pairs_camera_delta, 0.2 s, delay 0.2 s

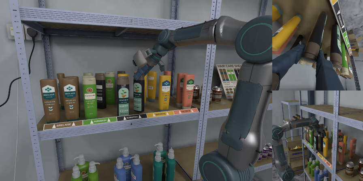R 4 -74 814, -58 63 52, -52 20 -83, 39. Base. Camera 1333, 1 -98 -22

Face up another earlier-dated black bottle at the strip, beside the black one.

position x=+10 y=+2 z=-12 rotation rx=+0.0 ry=-16.5 rz=-4.2 grip=-10 | base forward=+0 left=+0 turn_left=+0.0
